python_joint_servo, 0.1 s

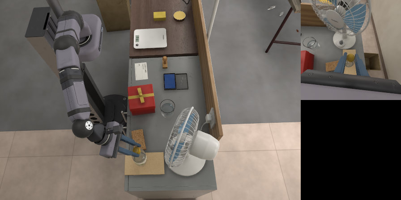R joints 76 58 51 38 60 -83, 355 -578 241, 57 -10 -81, -16 -99 1, 30. Torso joints 912. Camera 465 -804 1162, -5 45 -89, 100 -1 -6
arm.servo_j([1.323, 1.017, 0.898, 0.656, 1.050, -1.445])
arm.gripper.move(0.030)
torso.move(0.912)

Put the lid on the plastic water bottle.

arm.servo_j([1.296, 1.047, 0.810, 0.558, 1.097, -1.346])
arm.gripper.move(0.000)
